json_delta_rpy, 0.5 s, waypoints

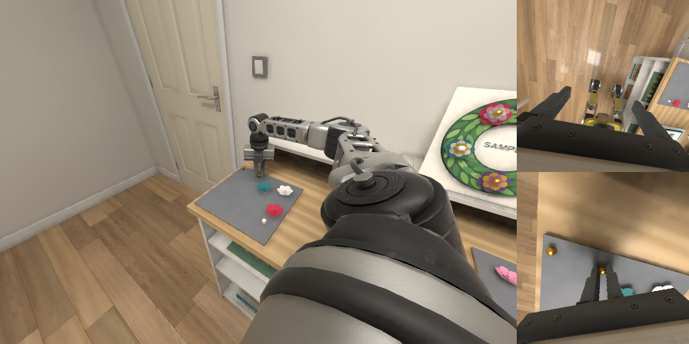R 414 -560 27, 0 0 -100, -87 -50 0, 13. L 390 106 395, 0 0 -100, 0 -100 0, 110. Base. Head -56 35. Camera 89 -73 446, 46 -68 -57, -83 -56 0

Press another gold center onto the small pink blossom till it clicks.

{"right": {"position": {"x": -0.2, "y": -0.2, "z": 51.3}, "rotation": {"roll": 0.0, "pitch": -0.2, "yaw": 0.0}, "grip": 0.00}, "left": {"position": {"x": -0.1, "y": 0.0, "z": 0.0}}, "base": {"forward": -0.3, "left": 0.0, "turn_left": 0.0}, "head": {"pan": 0.1, "tilt": 0.0}}
